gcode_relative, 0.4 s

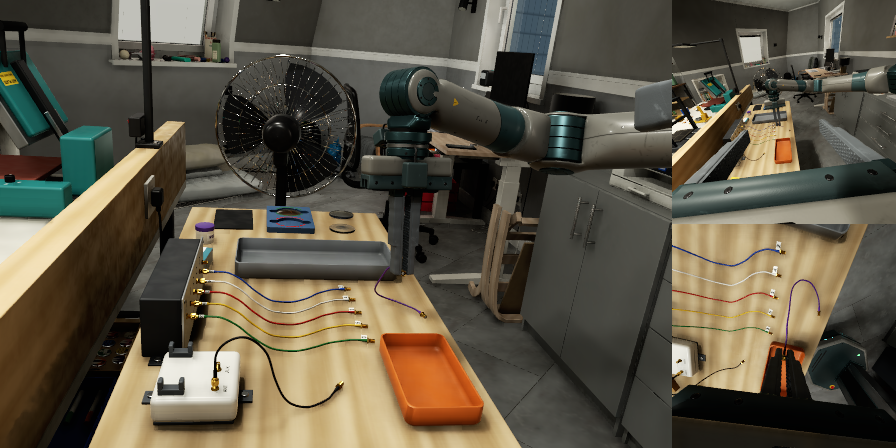R 646 -328 127, -5 18 -98, -96 -27 0, 8. L 503 126 424, 18 -94 -28, -98 -19 2, 128. Camera 734 451 442, 2 -95 -31, -100 -5 8

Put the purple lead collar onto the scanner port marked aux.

T1 G91 G1 X0.2 Y-0.3 Z0.3 A0.0 B0.0 C0.0 S0.1
